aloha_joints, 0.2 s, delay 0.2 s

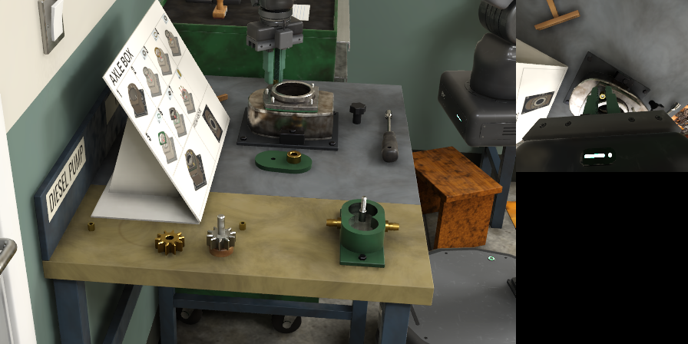R joints -16 44 77 0 59 80, 603 91 950, 0 0 -100, -90 -44 0, 13. Torso joints 475. Base. Camera 776 1699 1608, -8 -87 -48, -100 8 2
[-0.285, 0.763, 1.343, 0.000, 1.035, 1.401, 0.12, 0.475, 0.000, 0.000, 0.000]

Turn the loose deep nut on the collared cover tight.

[-0.271, 0.760, 1.349, 0.002, 1.034, 1.181, 0.12, 0.475, 0.000, 0.000, 0.000]
